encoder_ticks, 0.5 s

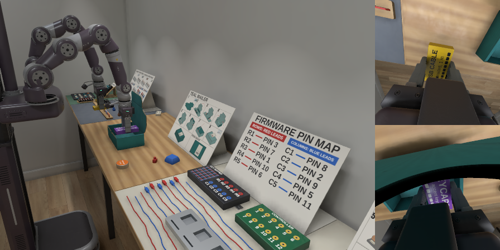R joints -6 48 8 109 0 16 8, 432 -147 893, -1 0 -100, -3 -100 0, 55. L joints -3 17 38 108 0 17 3, 371 173 944, 0 0 -100, 0 -100 0, 47. Torso joints 781. Base. Camera 64 -1483 1396, 46 82 -34, 88 -48 1
1974,2595,2142,3283,2045,2226,2143,55,2014,2246,2481,3273,2045,2242,2087,47,781,0,0,2048

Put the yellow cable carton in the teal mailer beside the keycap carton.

1971,2713,2170,3195,2040,2160,2153,51,2015,2245,2481,3273,2046,2242,2086,43,782,0,0,2048
